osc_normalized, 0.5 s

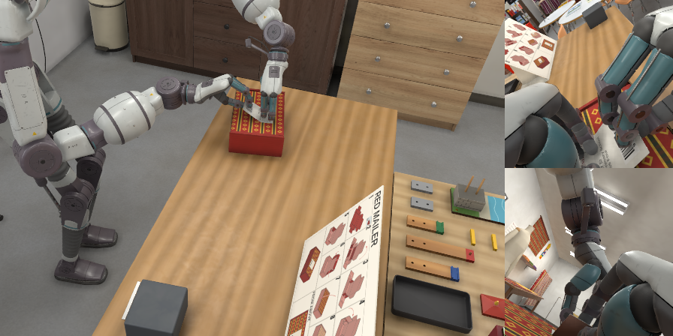R 659 -16 124, 84 -3 -54, 54 -2 84, 0, tips 21 46 152, 30 66 154, 6 65 154. L 729 -26 101, 0 1 -100, 1 100 1, 13, tips 23 -41 151, 30 -72 152, 6 -77 153. Base. Camera 629 -1381 1050, 4 75 -66, 100 1 8

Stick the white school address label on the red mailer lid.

[0.000, 0.000, 0.000, 0.000, 0.000, 0.000, 0.51, 0.002, -0.116, 0.004, 0.000, 0.076, 0.006, 0.000, 0.088, 0.000, 0.000, 0.000, -0.015, 0.000, 0.000, 0.000, 0.38, -0.013, 0.120, 0.033, 0.000, -0.077, 0.022, -0.007, -0.062, 0.015, 0.000, 0.000, 0.000]
